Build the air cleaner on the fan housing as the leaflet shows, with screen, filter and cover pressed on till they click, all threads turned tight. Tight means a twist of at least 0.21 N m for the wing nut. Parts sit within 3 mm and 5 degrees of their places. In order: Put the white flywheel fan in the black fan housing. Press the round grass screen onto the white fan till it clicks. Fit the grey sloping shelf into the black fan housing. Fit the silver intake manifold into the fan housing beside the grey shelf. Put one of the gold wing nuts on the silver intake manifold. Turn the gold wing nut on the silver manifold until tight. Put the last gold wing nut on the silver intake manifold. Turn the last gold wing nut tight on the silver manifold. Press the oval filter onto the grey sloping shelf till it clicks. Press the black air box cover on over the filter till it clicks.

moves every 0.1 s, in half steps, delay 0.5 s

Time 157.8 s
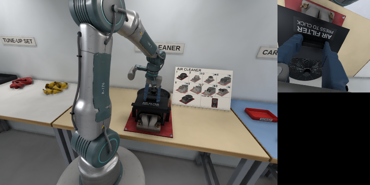C527 R512597417486599504403486518060e473492345

R500506500
R500506498
R498506498
R498506496
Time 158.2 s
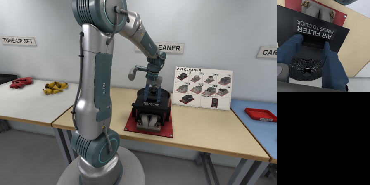C527 R513599419486599504403485518060e474492346

R498508496
R500508498
R500508498
R498508498
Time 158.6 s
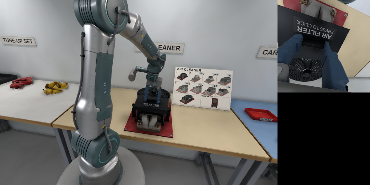C527 R513600419486599504403485518060e474492347

R498510496
R500512496
R500516496
R500520496
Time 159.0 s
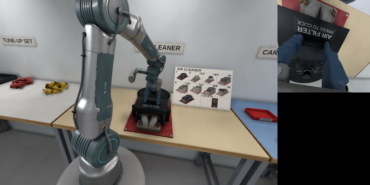C527 R513602419486599504403485518059e475492348

R498524496
R498528496
R498532496
R500534494
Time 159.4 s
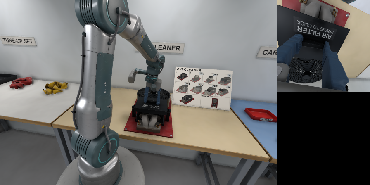C527 R513603419487599504403487518059e475492348

R502498498500500502500
R500498498500500506500
hold
hold
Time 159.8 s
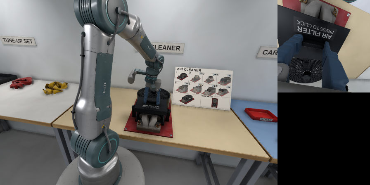C527 R513603419489599505402488518059e475492348

hold
hold
R498494496500500508500
R496492496
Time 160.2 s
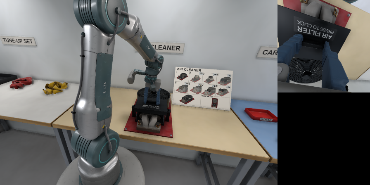C527 R513603419490599504402489518059e474492348

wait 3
R496496496502500508514
R496496496500500508500
R494498496
R494498500
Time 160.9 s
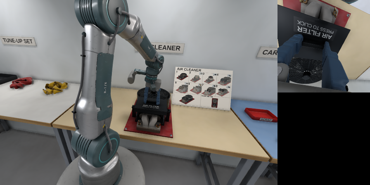C527 R513603419488599504402488518059e475492348

R494498500
R496498498
hold
hold
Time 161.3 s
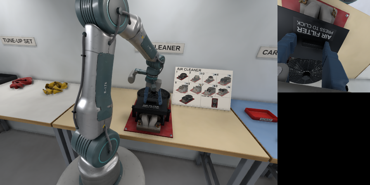C527 R512603419486599503403486517074e475492348

R500484498
R500468500500500496516
R500444498502500494500
R500424498
R500410498500500498500
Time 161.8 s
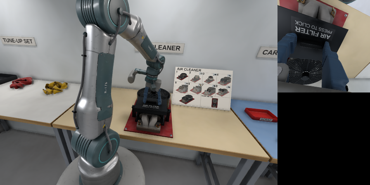C527 R512603419485599503403485518074e475493349

R500406500
R498406500
R498412498
R498434498
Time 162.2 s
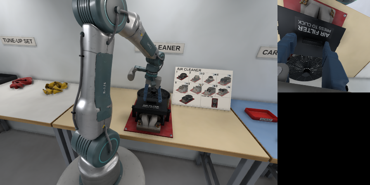C527 R512595419487599504402487517089e472491344

R498458498
R498480498
hold
hold
